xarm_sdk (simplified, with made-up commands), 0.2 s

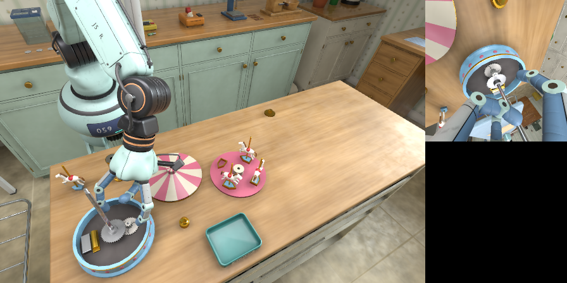R 546 15 85, 27 -38 -88, 66 -59 46, 65, tips 0 28 102, 40 23 147, -40 23 147. Base. Camera 842 59 548, -62 33 -71, 45 89 3
arm.set_servo_cartesian([546.0, 14.8, 85.4, 152.4, 5.2, 45.6])
arm.set_gripper_position(387)
arm.move_thumb(0.0, 28.5, 102.3)
arm.move_index(40.3, 23.1, 146.8)
arm.move_middle(-39.8, 23.3, 147.0)
base.move(0.0, 0.0, 0.0)

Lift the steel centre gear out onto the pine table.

arm.set_servo_cartesian([548.3, -3.5, 79.9, 150.6, 2.4, 37.2])
arm.set_gripper_position(389)
arm.move_thumb(0.0, 27.7, 101.5)
arm.move_index(40.4, 23.9, 146.9)
arm.move_middle(-39.9, 22.9, 147.0)
base.move(0.0, 0.2, 0.0)
